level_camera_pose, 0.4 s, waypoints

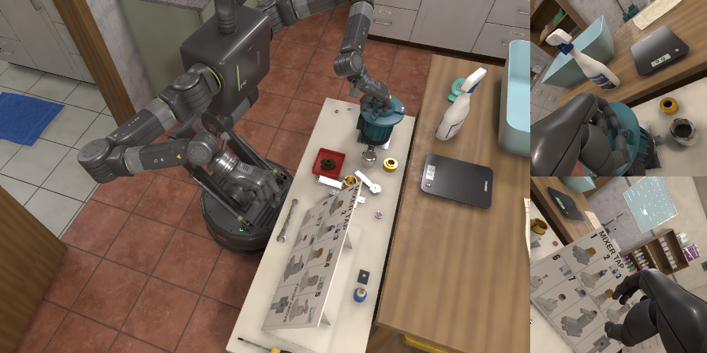R -39 904 543, 25 88 -39, 94 -32 -11, 35, tips 15 22 125, 24 72 126, 6 72 125, -10 40 66, -21 39 60. L 337 999 950, 5 100 -1, -99 5 12, 5, tips 18 -32 106, 18 -60 108, 6 -45 65, -10 -41 58, -22 -41 53. Base. Camera 1976, -3 82 57, 100 4 0
R490726386525588461594468489035t500500500i500500500m500500500r500500500l500500500 L584750488505600499401505512005t500500500i500500500m500500500r500500500l500500500 B500500500

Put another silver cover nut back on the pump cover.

R490726386525588461594468489036m500499500 L579739504509600496414510551012t500504501i499494500m500501509r500503504l501502506
